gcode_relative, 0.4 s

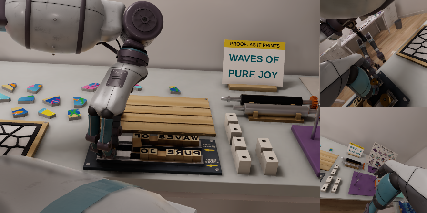R 774 -385 313, 0 0 -100, 100 0 0, 119, tips 21 -14 152, 30 130 154, 6 130 155. L 682 80 41, 1 0 -100, 100 9 1, 18, tips 21 -37 153, 35 -76 154, 8 -76 153. Camera 26 -273 502, 84 32 -45, 37 -93 5

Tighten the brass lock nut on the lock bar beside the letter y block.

T1 G91 G1 X-0.5 Y-0.9 Z0.0
T2 G91 G1 X-0.5 Y-1.0 Z-0.8 A-0.1 B0.2 C35.5 S24.2
T2 M100 (thumb) 0.2 4.2 -0.3
T2 M100 (index) 0.3 -4.9 0.3
T2 M100 (middle) 0.0 -4.0 0.1
